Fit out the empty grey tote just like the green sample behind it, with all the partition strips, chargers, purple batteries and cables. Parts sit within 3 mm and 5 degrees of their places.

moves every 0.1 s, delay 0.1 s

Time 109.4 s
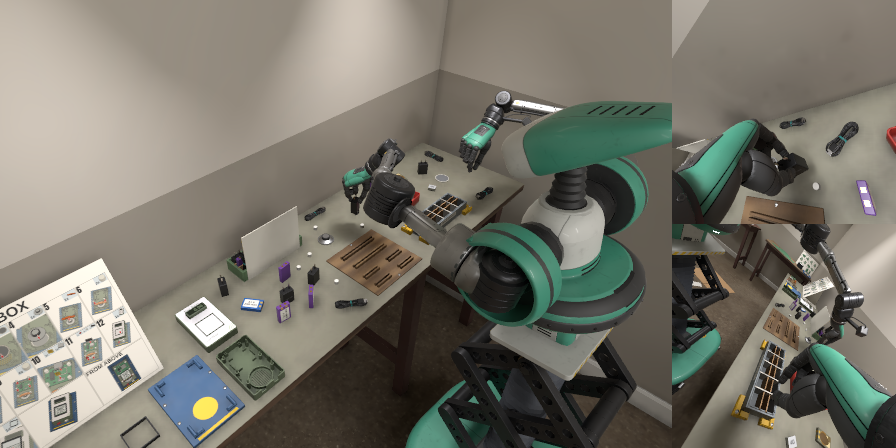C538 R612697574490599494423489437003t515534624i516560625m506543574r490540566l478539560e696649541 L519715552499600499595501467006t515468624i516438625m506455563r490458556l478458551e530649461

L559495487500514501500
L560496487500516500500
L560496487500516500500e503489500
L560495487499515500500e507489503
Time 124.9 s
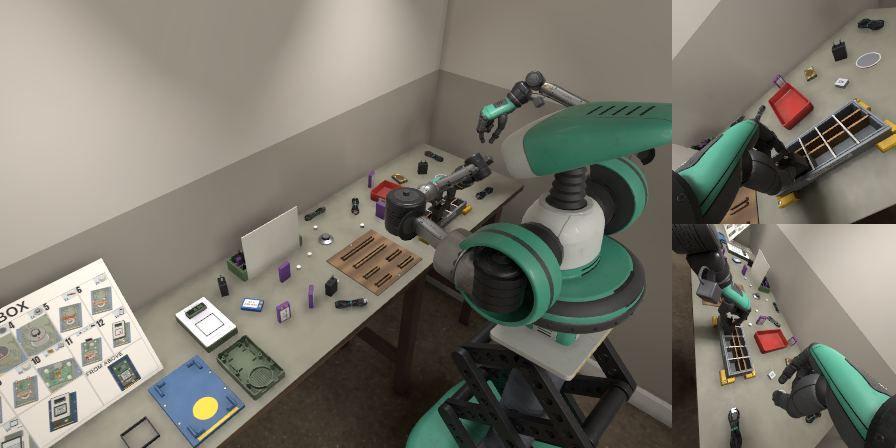C538 R626682592494600499400494499003t515534624i516560625m506543574r490540566l478539560e706653535 L582720547499600500572501430006t516467624i516437625m507455563r490457556l478458551e541665468

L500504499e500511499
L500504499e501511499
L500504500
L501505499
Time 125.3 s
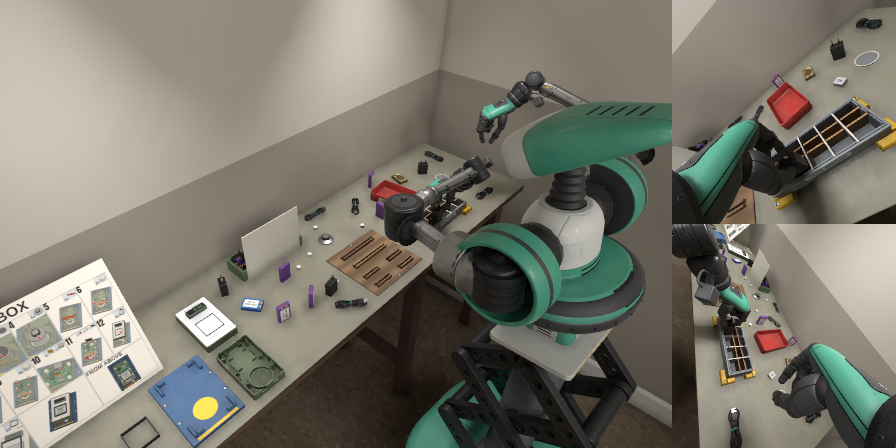C538 R626682592494600499400494499003t515534624i516560625m506543574r490540566l478539560e706653535 L582722548499600500571501430006t516467624i516437625m507455563r490457556l478458551e541669468

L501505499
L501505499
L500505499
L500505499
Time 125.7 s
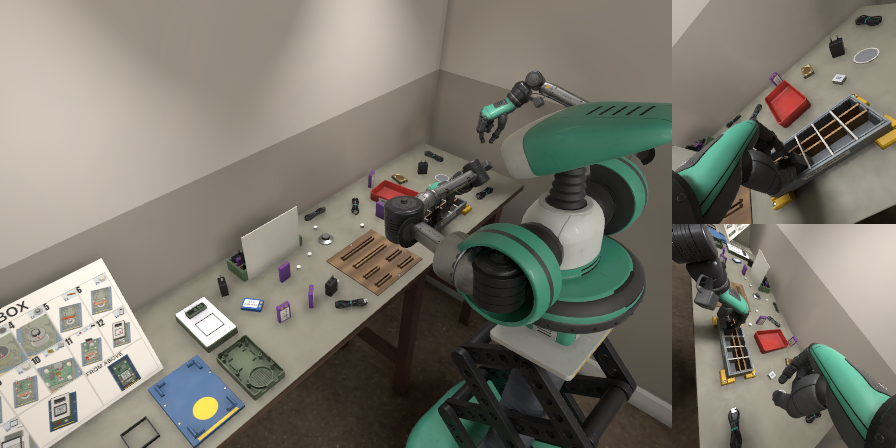C538 R626682592494600499400494499003t515534624i516560625m506543574r490540566l478539560e706653535 L582724547499600500571501430006t516467624i516437625m507455563r490457556l478458551e541670468

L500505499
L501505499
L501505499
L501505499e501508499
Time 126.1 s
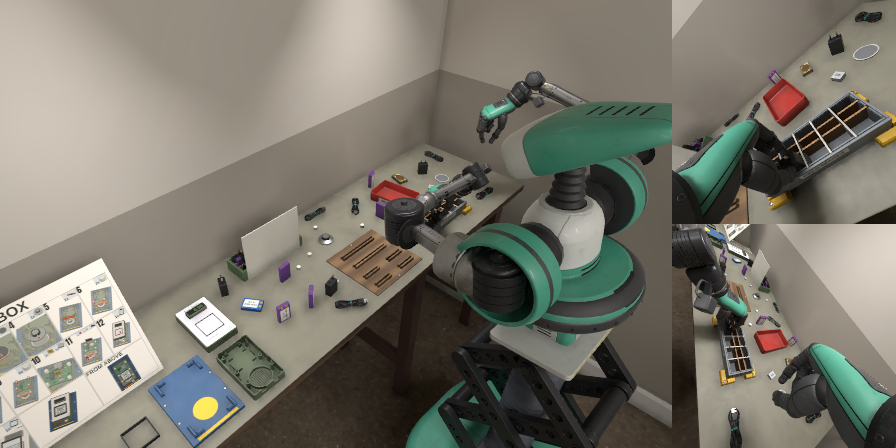C538 R626682592494600499400494499003t515534624i516560625m506543574r490540566l478539560e706653535 L582726547499600500571501430006t516467624i516437625m507455563r490457556l478458551e541671467

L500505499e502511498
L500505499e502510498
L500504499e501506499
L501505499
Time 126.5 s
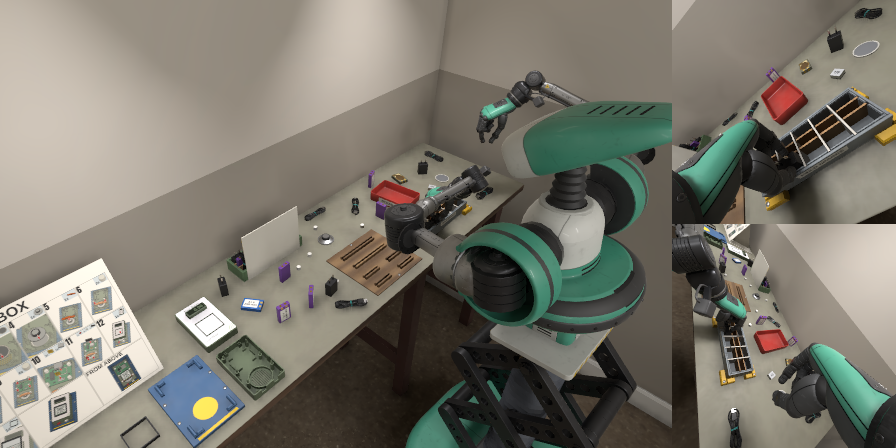C538 R626682592494600499400494499003t515534624i516560625m506543574r490540566l478539560e706653535 L582729547499600500571501430006t516467624i516437625m507455563r490457556l478458551e542674467

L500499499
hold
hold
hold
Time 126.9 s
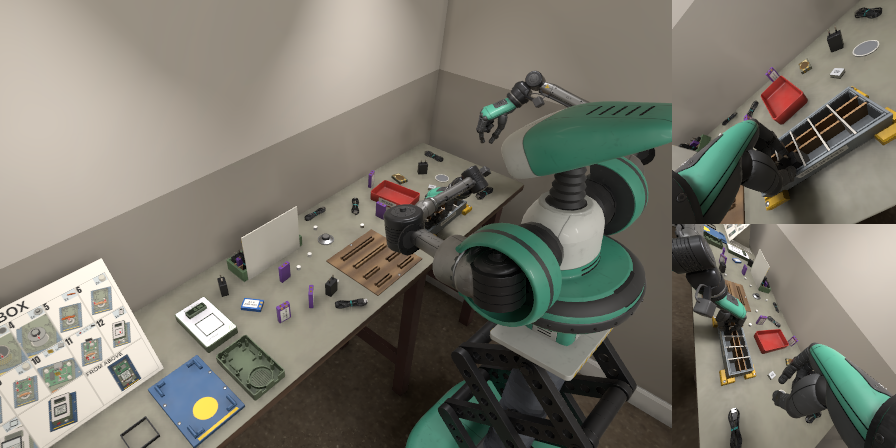C538 R626682592494600499400494499003t515534624i516560625m506543574r490540566l478539560e706653535 L582729547499600500571501430005t517466624i516436625m507455563r490457556l478458551e542675467

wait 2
Lt500489496i501512496
Lt500496499i500504499
Lt500501500i500499500
Li501498500
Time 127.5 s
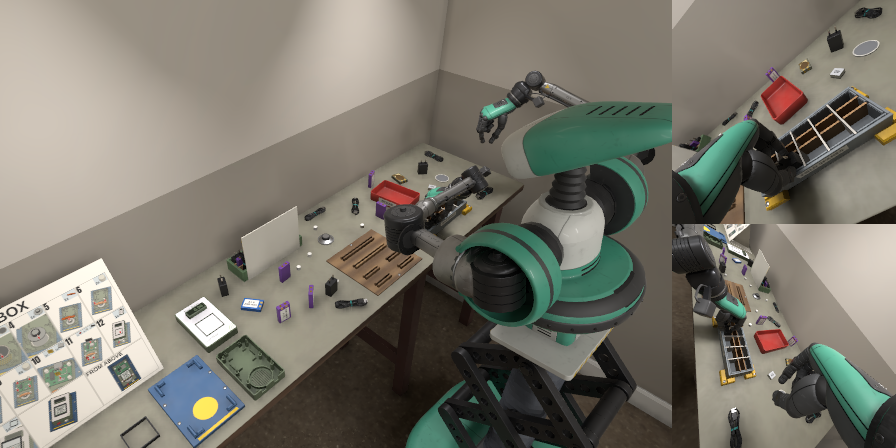C538 R626682592494600499400494499003t515534624i516560625m506543574r490540566l478539560e706653535 L582729547499600500571501430006t516467624i515436625m507455563r490457556l478458551e542675467

L501500499t501502500i501498500
Lt500502500i500498500
R501497499 L501498499i500499500
R501488498 L501489499t500502500
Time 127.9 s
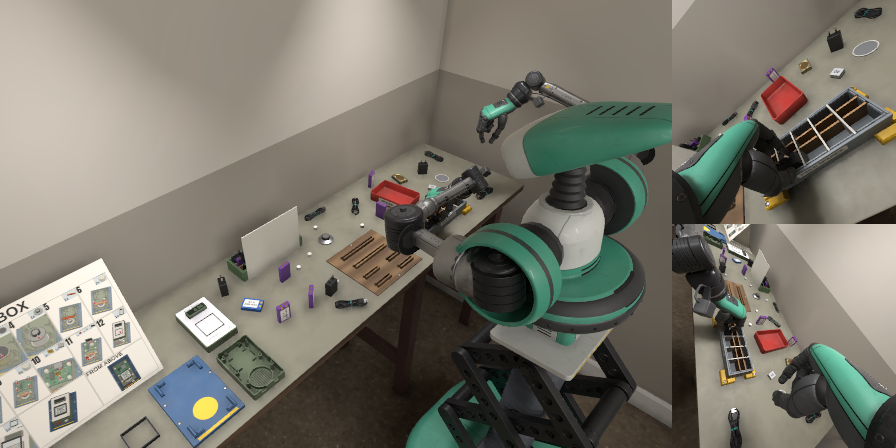C538 R626682592494600499400494499003t515534624i516560625m506543574r490540566l478539560e706653535 L582729547499600500571501430009t517469624i516433625m507455563r490457556l478458551e542675467

R501477495 L500478500t500503500i500501500m500501505r500501504l500500502
R500475481 L500473499t499503500i499501500m500500506l501502505
R499478464501501499500 L500473499i499500500m500500506r500503504l500501503
R499486450501502498500 L501476499t499502500m500500506r500501505l501502505
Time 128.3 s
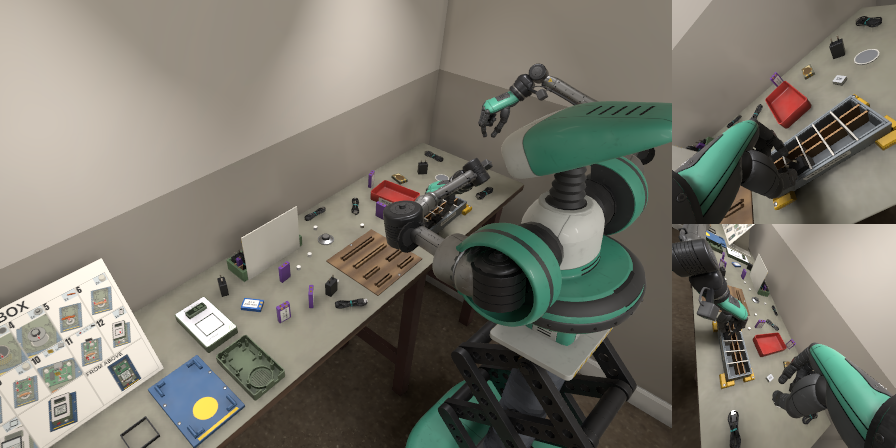C538 R626675589494600499400494499003t515534624i516560625m506543574r490540566l478539560e707653534 L582721547499600500571501430012t516472624i516433625m507456567r490458559l478459553e541672467

R498493444501503497500 L501482499r500501505l500501504
R497497446500503497500 L501490499m500501504e500492501
R497497452500502498500 Lm500500502
R498497459500502499500 Lr500500501l501500501
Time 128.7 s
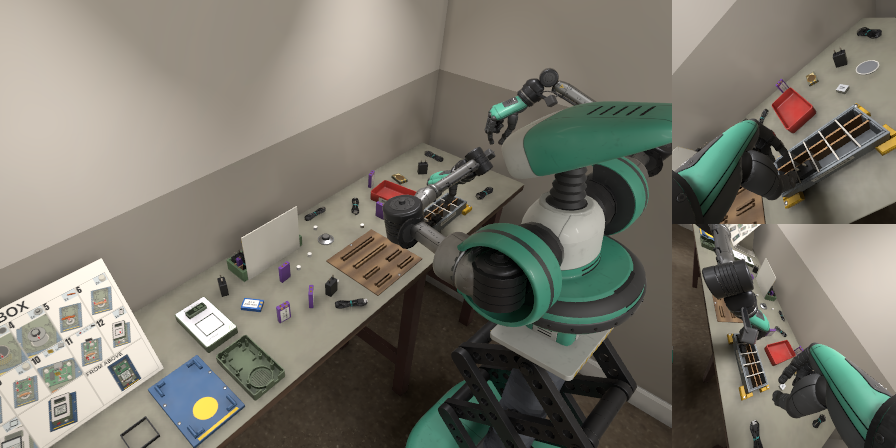C538 R624671567498600502400498503003t515534624i516560625m506543574r490540566l478539560e713659528 L582714547499600500571501430014t515473624i515433625m507456573r490460565l478461558e541669468

R499499466 Lr500500501
R499499473499501499500
R499498480
R499499489
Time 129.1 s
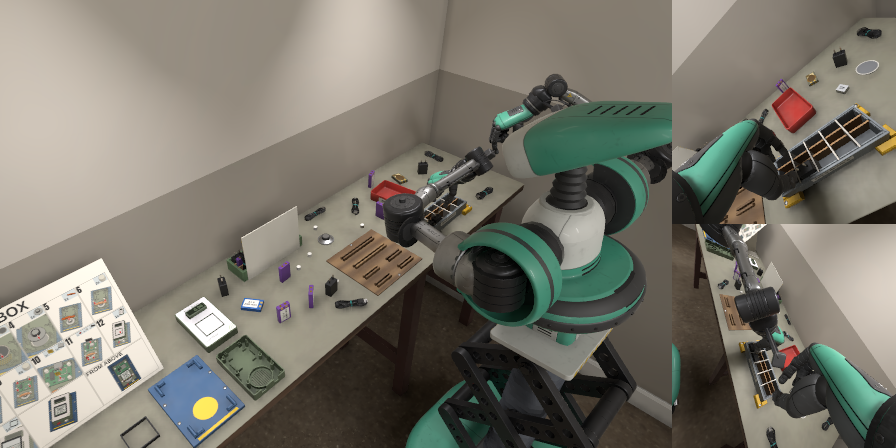C538 R623670551499600502400499506003t515534624i516560625m506543574r490540566l478539560e716661524 L582714547499600500571501430014t515473624i515433625m507456574r490460566l479461559e541668468

hold
hold
hold
B501498496
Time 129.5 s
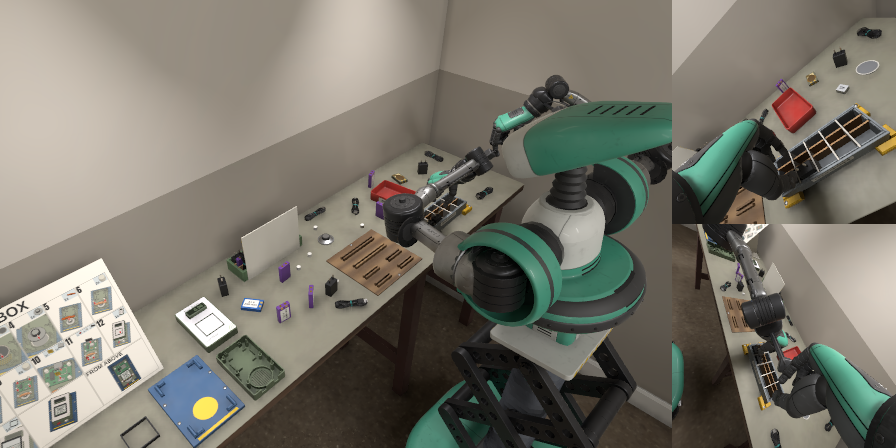C538 R623670550499600502400499506003t515534624i516560625m506543574r490540566l478539560e716661524 L582714547499600500571501430014t515473624i515433625m507456574r490460566l479461559e541668468

R501499499 B503492486
B506483471
B510474456
B512467444
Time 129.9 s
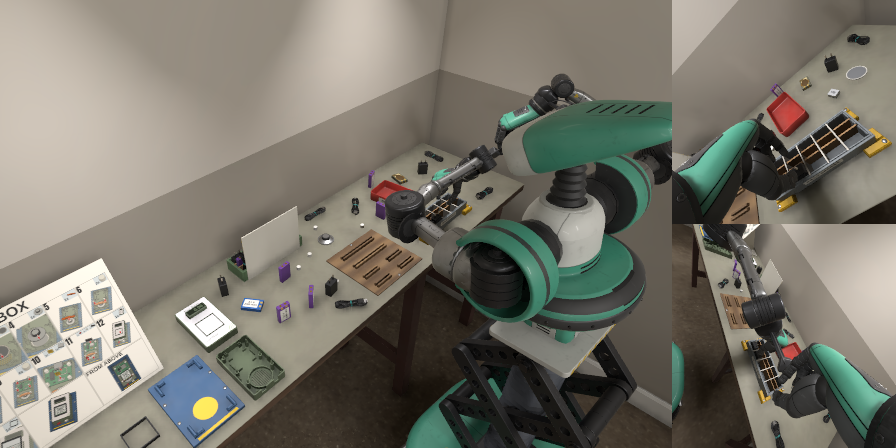C538 R629670552500600502401500510003t515534624i516560625m506543574r490540566l478539560e722661523 L588713552499600501568501427014t515473624i515433625m507456574r490460566l479461559e545668475

B513463436
B514460431
B514459429
B513460431
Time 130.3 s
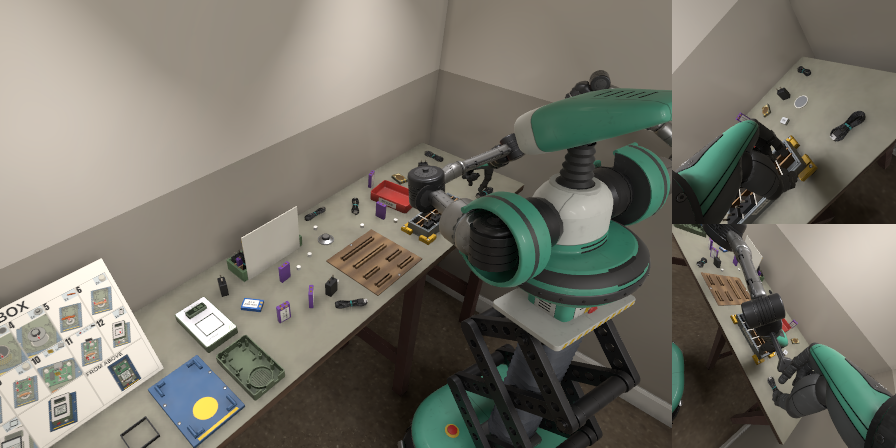C538 R661670565500600501404499529003t515534624i516560625m506543574r490540566l478539560e746661519 L621714572499600500554501416014t515473624i515433625m507456574r490460566l479461559e562668504

B512464438
B511470448
B509478461
B506486476
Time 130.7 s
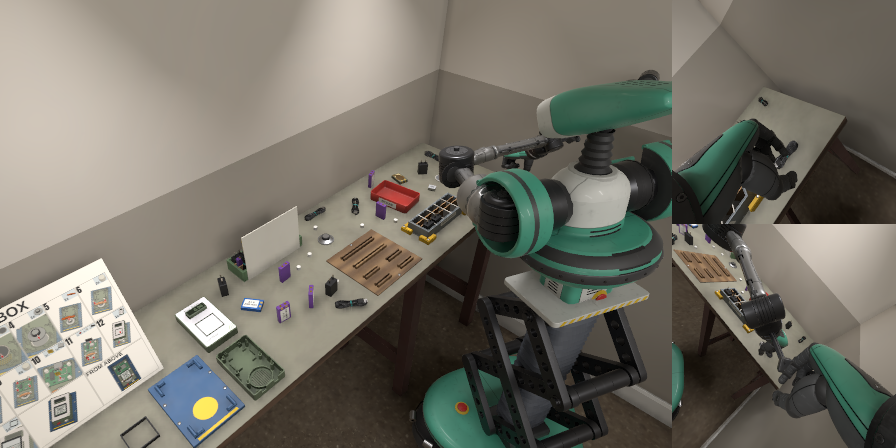C538 R694670570500600502411499546003t515534624i516560625m506543574r490540566l478539560e768661509 L656714584498600500537501407014t515473624i515433625m507456574r490460566l479461559e585668528

hold
hold
hold
hold
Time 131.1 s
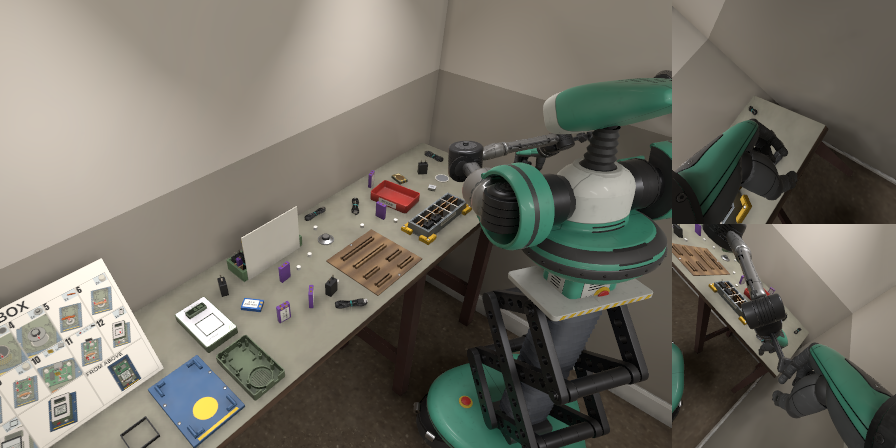C538 R701670571500600502413499550003t515534624i516560625m506543574r490540566l478539560e773661506 L663714586498600501533501406014t515473624i515433625m507456574r490460566l479461559e591668533

L501500501
hold
hold
hold
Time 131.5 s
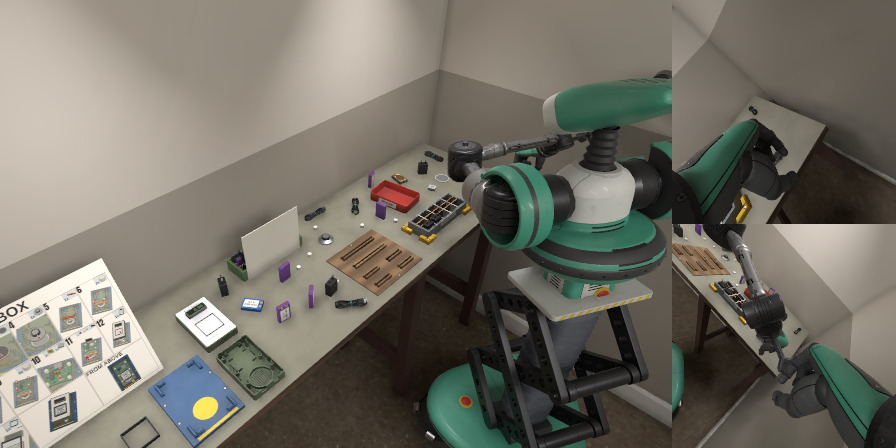C538 R701670571500600502413499550003t515534624i516560625m506543574r490540566l478539560e773661507 L663714587499600501533501406014t515473624i515433625m507456574r490460566l479461559e591668533

R502491495 Lt500502500i500498500
R506484489 L499499501
R512483478 L493493504e493491501
R516486467 L484488508500501500500e486483501
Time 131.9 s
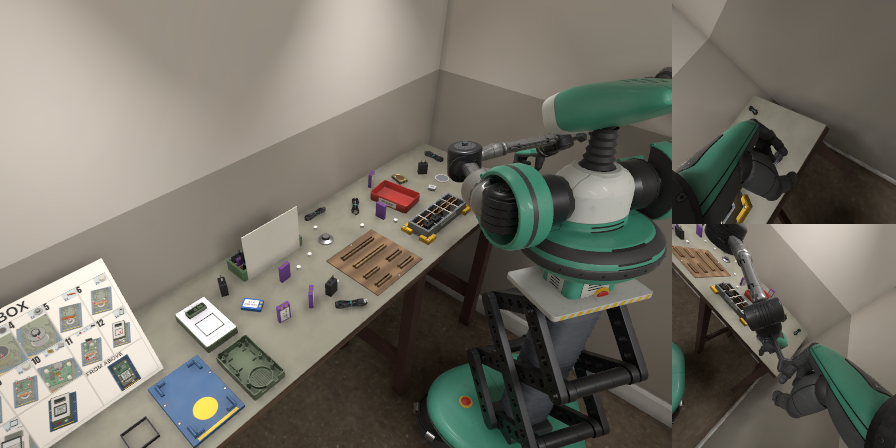C538 R703666567500600502413499550003t515534624i516560625m506543574r490540566l478539560e773663505 L663713587499600500533501406016t515475624i515431625m507456574r490460566l479461559e590667533

R520487460 L470491516500502500500e475487498
R522487457 L458498523500504500500e467497495
R520488459e500514475 L449504528500505499500e463505492
R518490463e500507473 L445505531500506499500e463506489
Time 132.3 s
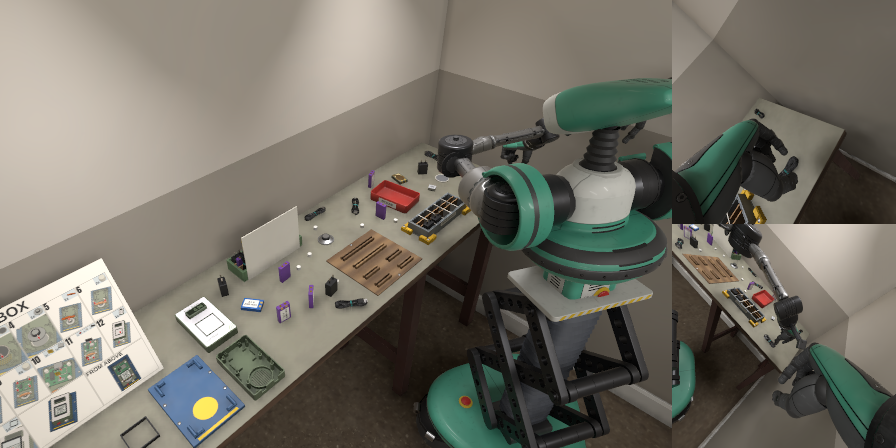C538 R710661552500600503413498550003t515534624i516560625m506543574r490540566l478539560e774670497 L651711593498600501530501405017t515475624i515431625m507456574r490460566l479461559e581664533

R516492469e500504474 L443504532500506500500
R513496474e499505477 L444504532500507500500
R508503483e498505481 L444504532500507500500
R504508492e498505483 L444504532500507499500
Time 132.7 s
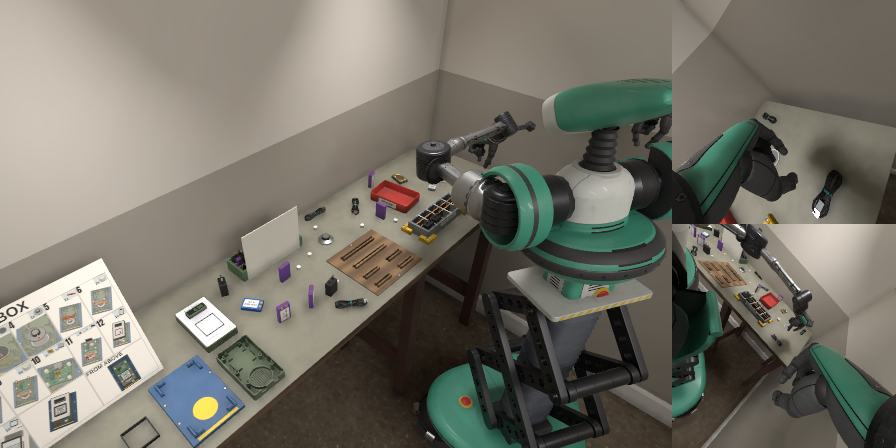C538 R717658538500600503413499550003t515534624i516560625m506543574r490540566l478539560e773673486 L627713607499600500521500402017t515475624i515431625m507456574r490460566l479461559e566666528

R502506497 L444505532500507499500
L444504531500506500500
R500500500 L448504529500505500500
L454505526500505500500
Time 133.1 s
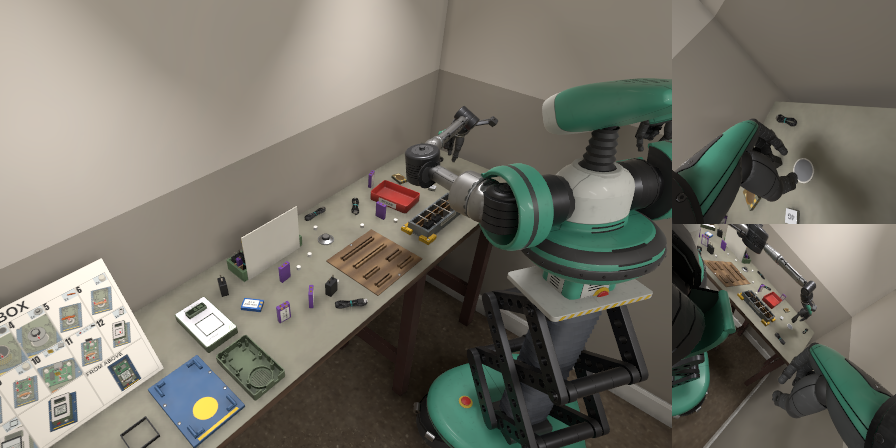C538 R718660536500600502413499550003t515534624i516560625m506543574r490540566l478539560e772674482 L603715621500600499511499401017t515475624i515431625m507456574r490460566l479461559e560666525

L462506522
L470508517501502500500
L482512511
L492514505
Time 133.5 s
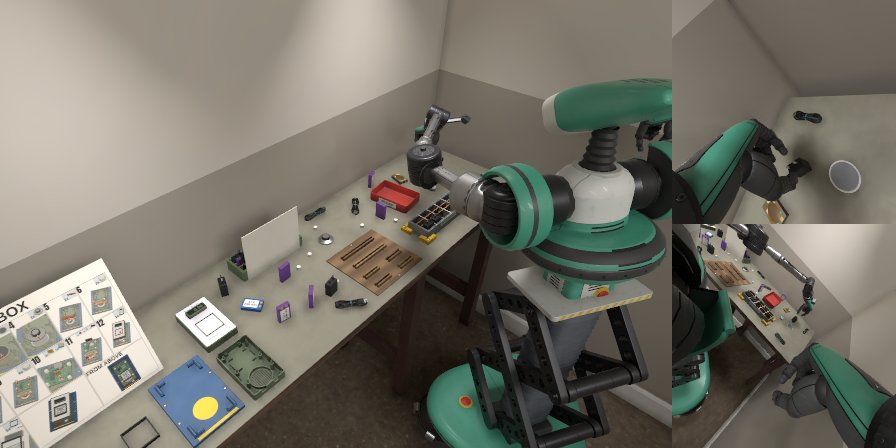C538 R718660536500600502413499550003t515534624i516560625m506543574r490540566l478539560e772674482 L586718631500600499505499400017t515475624i515431625m507456574r490460566l479461559e562667526

L499510501
hold
L500500500
hold
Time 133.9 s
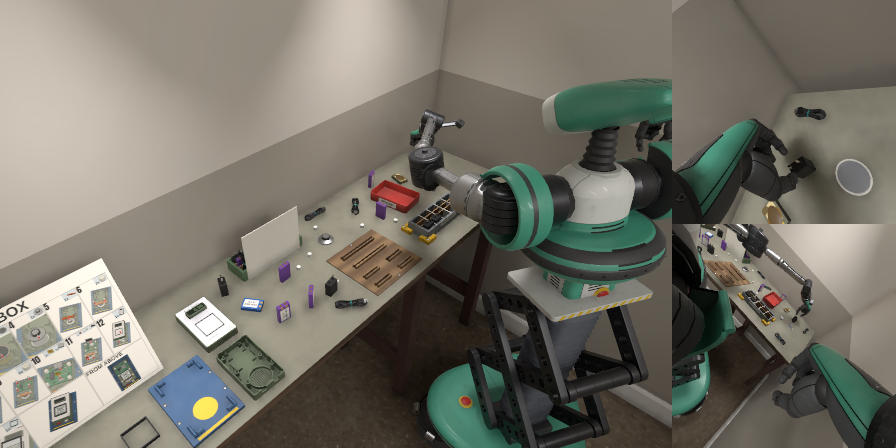C538 R718660536500600502413499550003t515534624i516560625m506543574r490540566l478539560e772674482 L584722632500600499505499400017t515475624i515431625m507456574r490460566l479461559e564669526

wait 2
R500500501
L501499500
R501500500
hold
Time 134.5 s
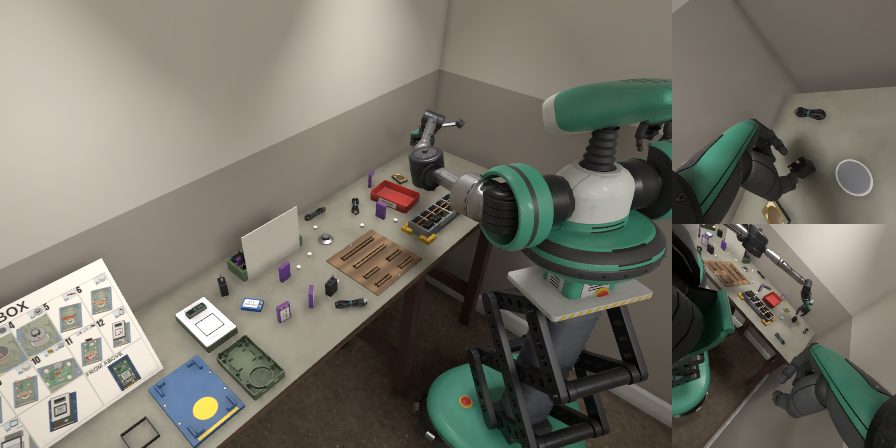C538 R718660536500600502413499550003t515534624i516560625m506543574r490540566l478539560e772674482 L584722632500600499505499400017t515475624i515431625m507456574r490460566l479461559e564669526

R500500500
hold
L500502500
L500506500
L500510500
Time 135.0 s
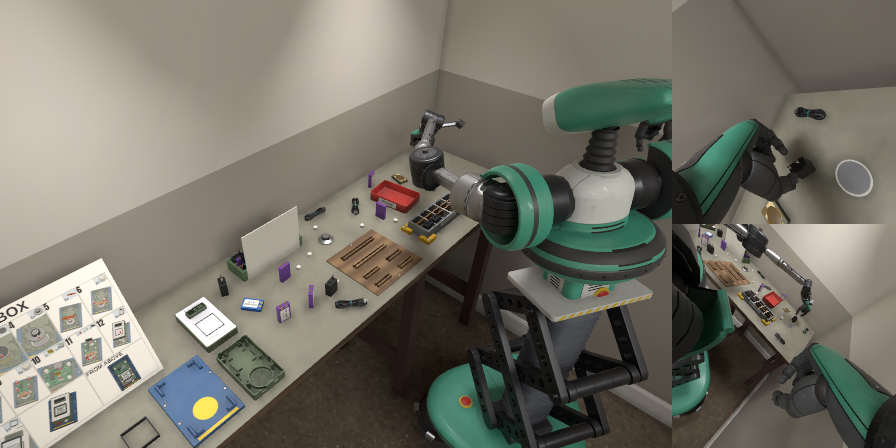C538 R718660536500600502413499550003t515534624i516560625m506543574r490540566l478539560e772674482 L584723632500600499505499400017t515475624i515431625m507456574r490460566l479461559e564669526

L500513500
L500513500
L500512500
L500510500
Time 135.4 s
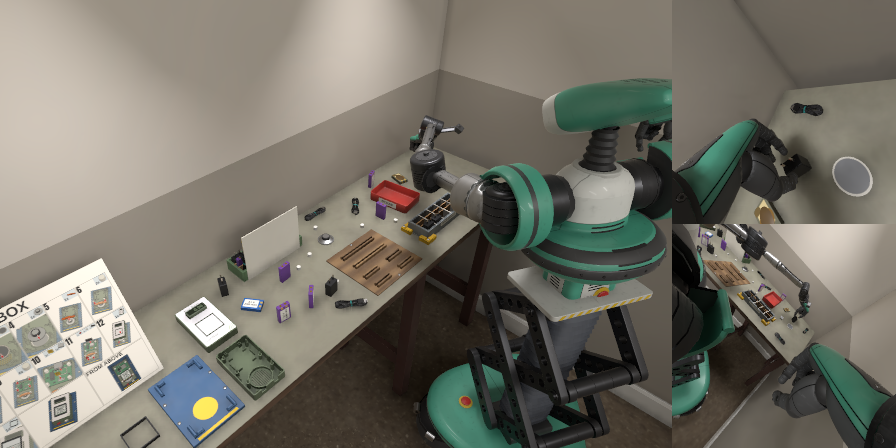C538 R718660536500600502413499550003t515534624i516560625m506543574r490540566l478539560e772674482 L584728632500600499505499400017t515475624i515431625m507456574r490460566l479461559e565672526

L501507500
L501504499
L500502499
hold
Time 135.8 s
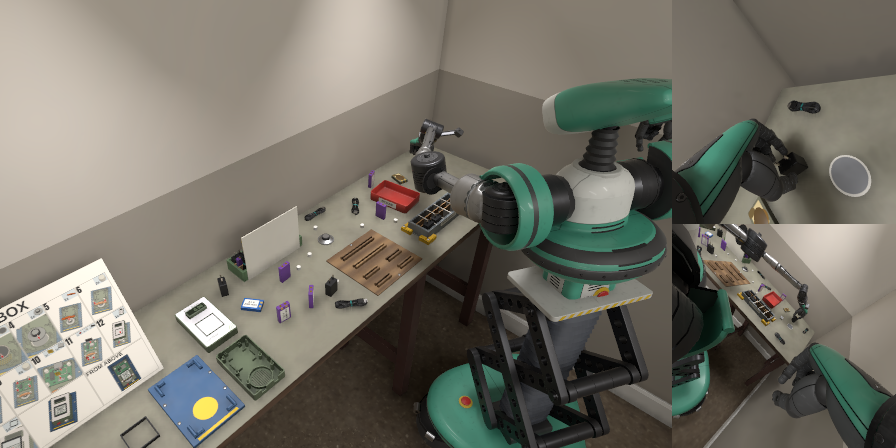C538 R718660536500600502413499550003t515534624i516560625m506543574r490540566l478539560e772674482 L584731632500600499505499400017t515475624i515431625m507456574r490460566l479461559e566673526

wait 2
Lt500496500i500504500
hold
Lt500496500i500505500
Lt500497500i500505500
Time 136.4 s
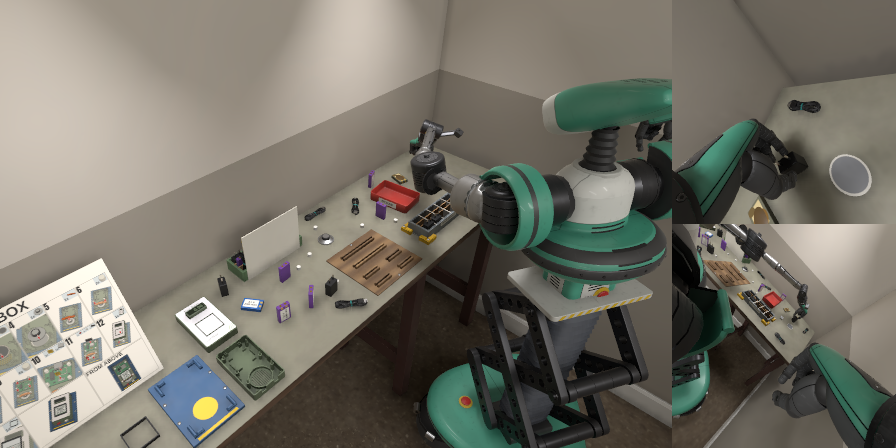C538 R718660536500600502413499550003t515534624i516560625m506543574r490540566l478539560e772674482 L584731632500600499505499400012t515472624i515434625m507456574r490460566l479461559e566673526

Lt500497500i500505500
Lt499497500i500505500
Lt500499500i500503499
Lt500493498i501509497m500500498r500500498l500500499
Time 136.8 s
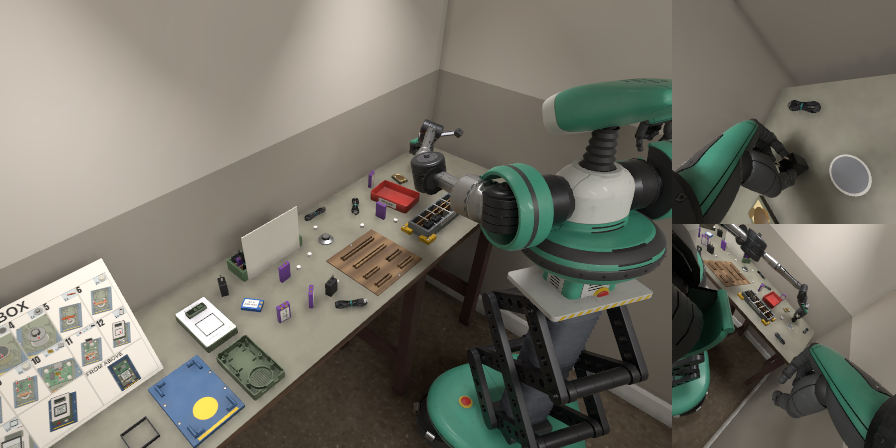C538 R718660536500600502413499550003t515534624i516560625m506543574r490540566l478539560e772674482 L584731632500600499505499400008t515471624i515438626m507456574r490460566l479461559e566673526

Lt502486496i503514495m500500497r500500497l500500497
Lt502483495i503515495m500500497
L500497500t502483495i503516495m500500497r500500497e499495501
L500492500m500500497r500500497l501499498
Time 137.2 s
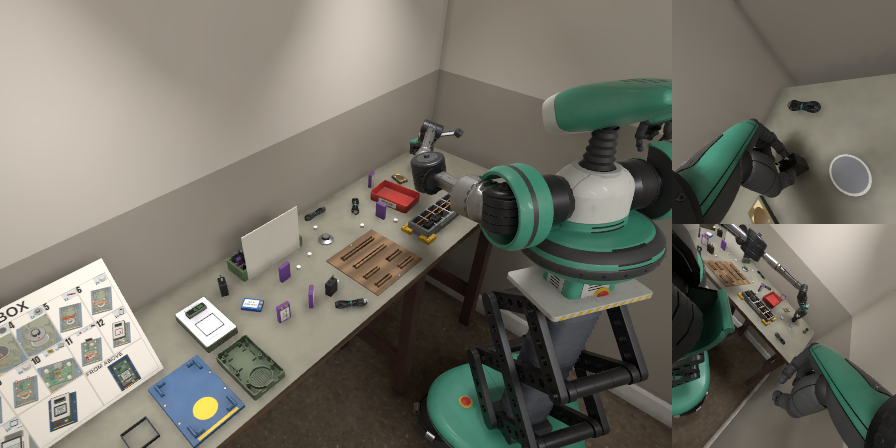C538 R718660536500600502413499550003t515534624i516560625m506543574r490540566l478539560e772674482 L584731632500600499505499400007t515469624i517439625m507456571r490460563l479461557e566673526

L500487500m500500497l501499498
L500484500m500500497r500500497l501499498
L500483500m500500497l500500498
L500485500m500500497r500499497l500500498
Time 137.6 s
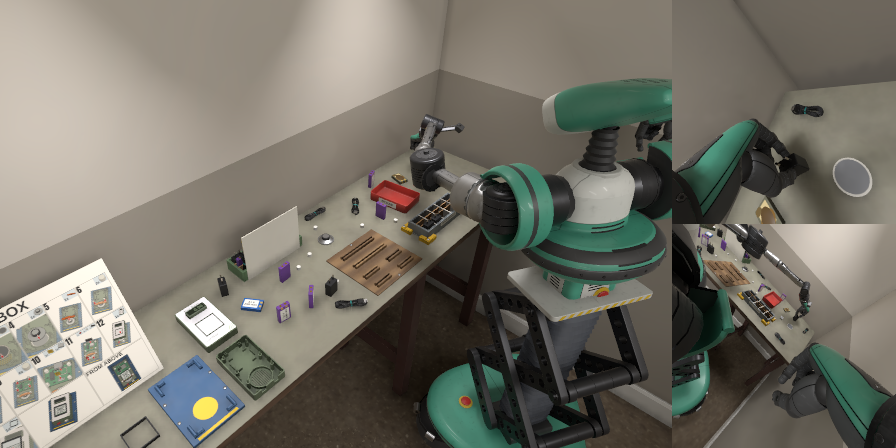C538 R718660536500600502413499550003t515534624i516560625m506543574r490540566l478539560e772674482 L584725632500600499505499400007t515469624i517439625m507456567r490460560l479460554e564670526

L500488499
L500490500m500500497r500499498l500499498
L499493500
hold
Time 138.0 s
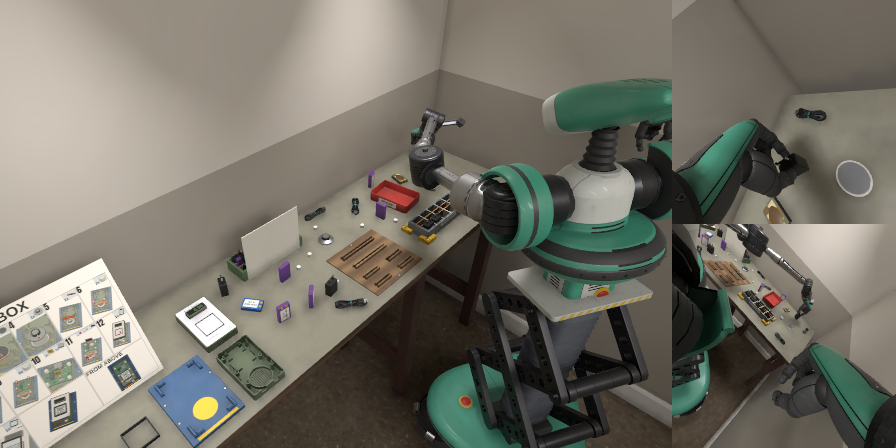C538 R718660536500600502413499550003t515534624i516560625m506543574r490540566l478539560e772674482 L584720632500600499505499400007t515469624i517439625m507456564r490459557l479459552e564668526

Lt503483495m500499499r499499499l500499499
hold
hold
L501492493500503500500r500498499
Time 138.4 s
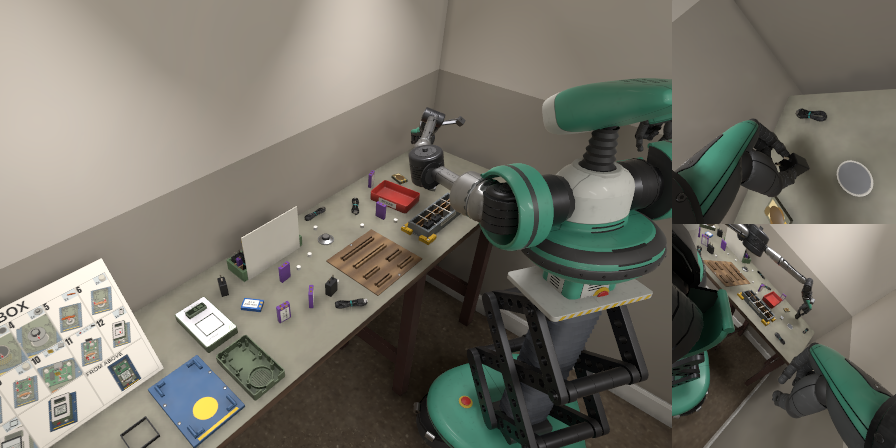C538 R718660536500600502413499550003t515534624i516560625m506543574r490540566l478539560e772674482 L584720632500600499505499400007t516469624i517439626m507455563r490458556l478458551e563668526

L502486484500508500500
L502487472500518500500
L502493462500527499500
L502496457500534499500e465505472
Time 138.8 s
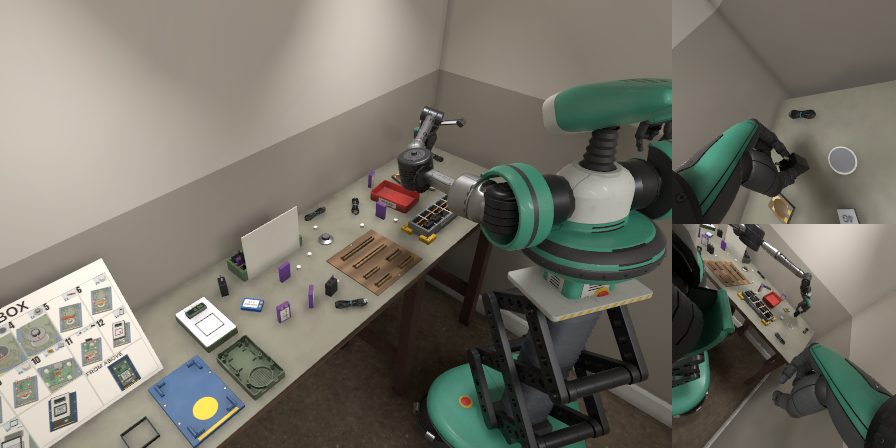C538 R718660536500600502413499550003t515534624i516560625m506543574r490540566l478539560e772674482 L585716624499600499486499401007t516469624i517439626m507455563r490457556l478458551e555668522

L503496457499539499500e473503475
L503497459499540499500
L503497461499540499500
L503498463499541499500
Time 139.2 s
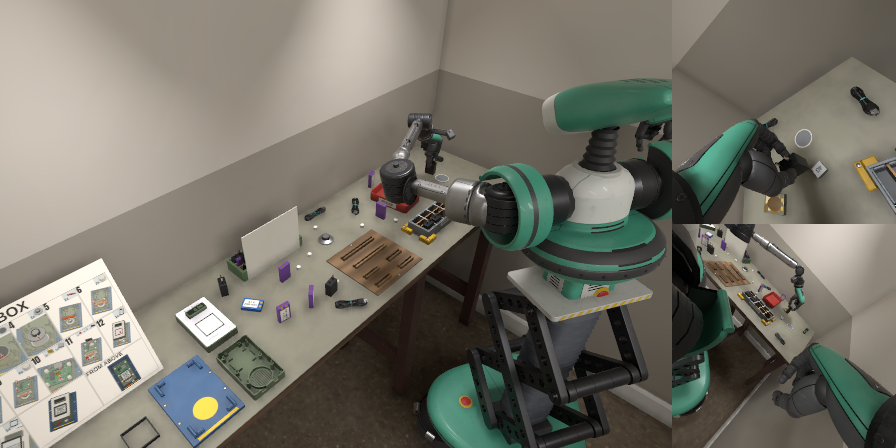C538 R718660536500600502413499550003t515534624i516560625m506543574r490540566l478539560e772674482 L586715606500600499436499423007t516469624i517439626m507455563r490457556l478458551e543670511

L503497464499541499500
L503497464499541499500
L503497464499541499500
L503498464499540499500e502499503
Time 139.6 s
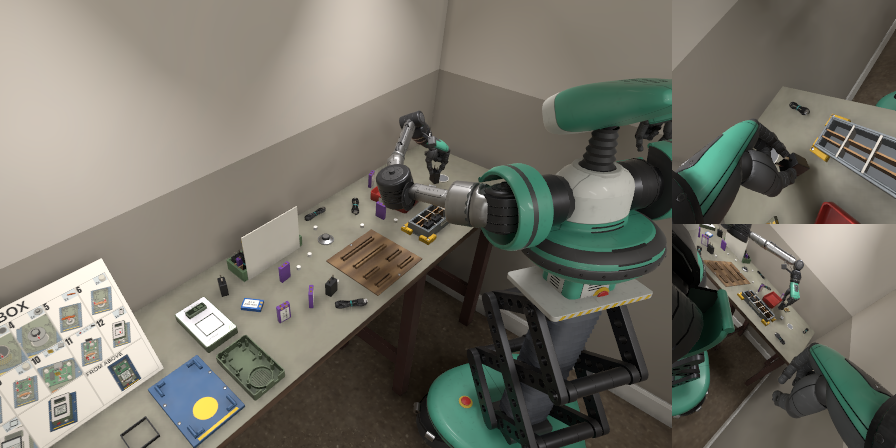C538 R718660536500600502413499550003t515534624i516560625m506543574r490540566l478539560e772674482 L587713590500600499404500473007t516469624i517439626m507455563r490457556l478458551e541673508

L504497463499540499500e502497503
L504497462499540499500e502498503
L504497460498539500500
L503498459498536500500
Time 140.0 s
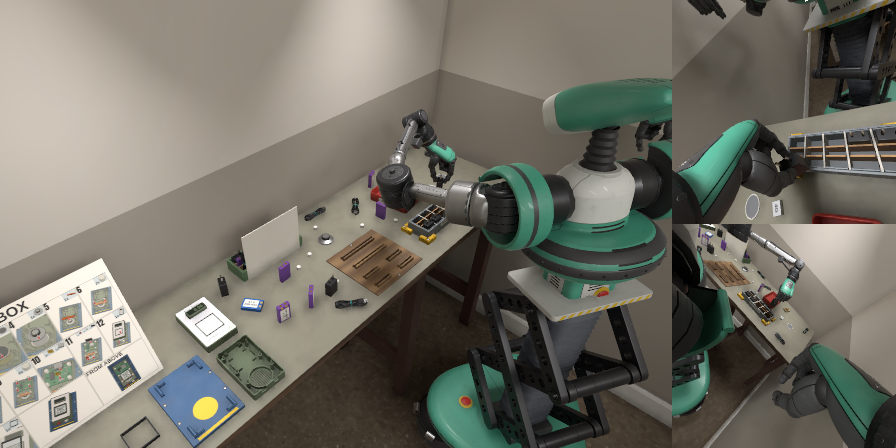C538 R718660536500600502413499550003t515534624i516560625m506543574r490540566l478539560e772674481 L588712574501600499405501531007t516469624i517439626m507455563r490457556l478458551e541672508

L503499460499532500500
L503505465499524500500
L502511472499517500500
L501515484498509500500
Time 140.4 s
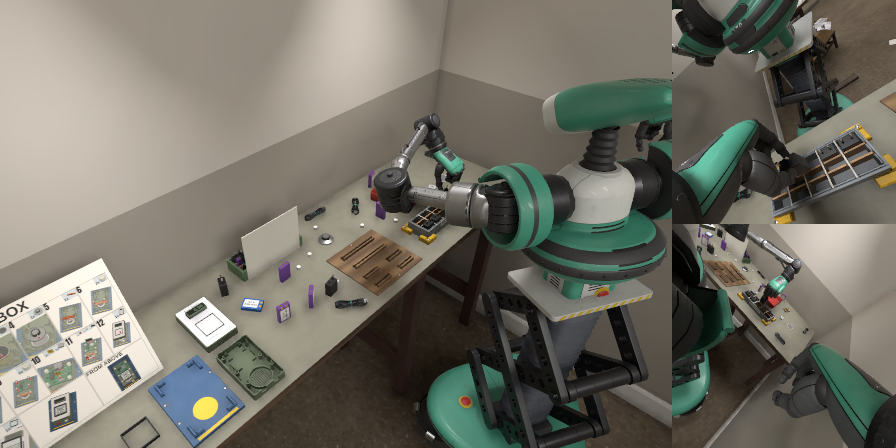C538 R718660536500600502413499550003t515534624i516560625m506543574r490540566l478539560e772674481 L589713558500600498425501567007t516469624i517439626m507455563r490457556l478458551e539674505

L500515495
L500510499
hold
hold
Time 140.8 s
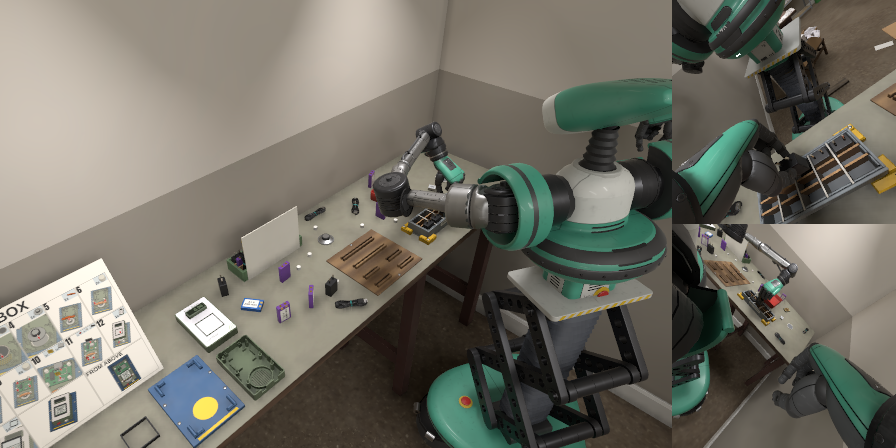C538 R718660536500600502413499550003t515534624i516560625m506543574r490540566l478539560e772674481 L589718556500600497429502570007t516469624i517439626m507455563r490457556l478458551e539676503

hold
L501501500501500499500
L501503500502500497500e497499496
L501504499502500497500t503484495
L501503499
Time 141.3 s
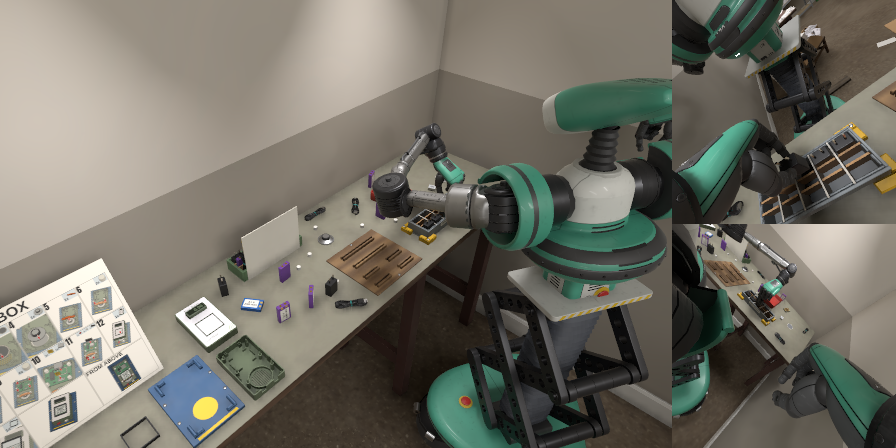C538 R718660536500600502413499550003t515534624i516560625m506543574r490540566l478539560e772674481 L590719556503600499429503570007t516469624i517439626m507455563r490457556l478458551e538676503

L500504500
L500505500
L500505500
L500505500
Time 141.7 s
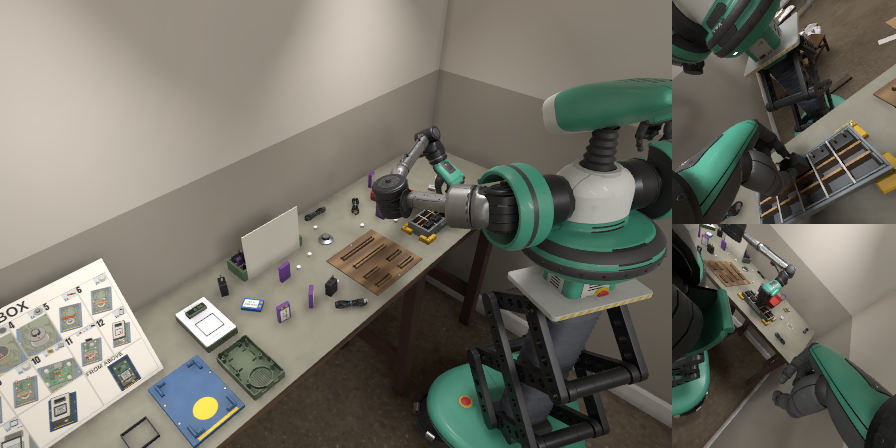C538 R718660536500600502413499550003t515534624i516560625m506543574r490540566l478539560e772674481 L590721555503600499429503570007t517469624i517439626m507455563r490457556l478458551e538677502

L500505500
L500505499
L500505499
L500506500
